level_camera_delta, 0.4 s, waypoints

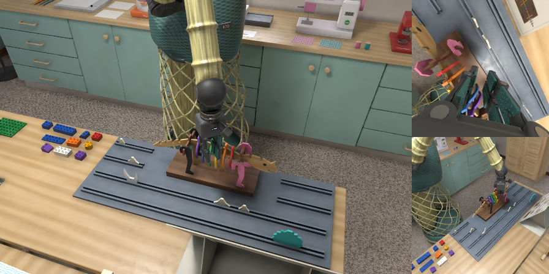R 11 751 789, 1 100 0, -93 0 -38, 22. Base. Camera 935, 0 66 75, 100 1 0

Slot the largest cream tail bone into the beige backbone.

R522540450499450500500 B500500500
